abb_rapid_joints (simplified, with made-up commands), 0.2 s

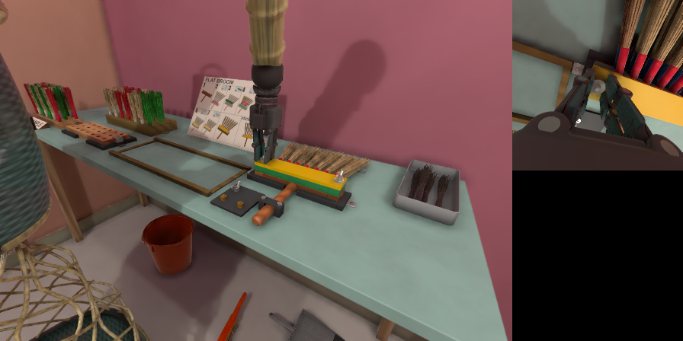R joints 140 23 14 114 -47 -37 24, 675 -247 75, 0 0 -100, 24 -97 0, 20. Torso joints 620. Base. Camera 175 -690 355, 65 62 -45, 70 -72 2
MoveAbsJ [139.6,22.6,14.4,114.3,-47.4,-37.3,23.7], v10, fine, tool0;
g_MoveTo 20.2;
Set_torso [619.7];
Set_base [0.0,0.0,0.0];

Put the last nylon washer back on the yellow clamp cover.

MoveAbsJ [139.6,22.6,14.4,114.3,-47.5,-37.2,23.8], v10, fine, tool0;
g_MoveTo 32.4;
